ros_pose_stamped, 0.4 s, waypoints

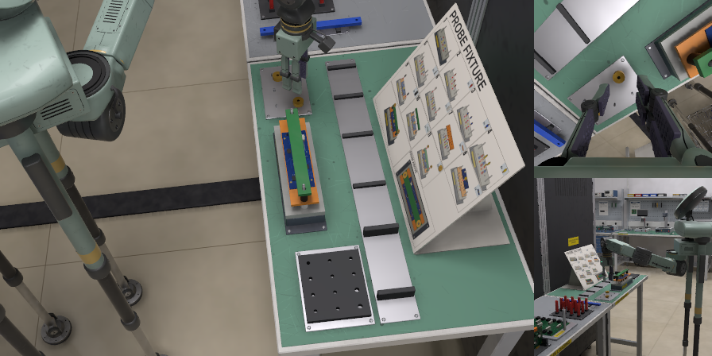R 671 -50 904, -1 -1 -100, -85 -53 1, 38. Camera 201 -952 1918, 23 55 -81, 89 -45 -6
pose: {position: {x: 0.6705, y: -0.0502, z: 0.9043}, orientation: {x: 0.875, y: -0.485, z: -0.001, w: 0.004}}
gripper: {position: 0.0380}

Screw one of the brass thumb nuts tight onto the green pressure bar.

pose: {position: {x: 0.6762, y: -0.0411, z: 0.8294}, orientation: {x: 0.912, y: -0.410, z: -0.001, w: 0.000}}
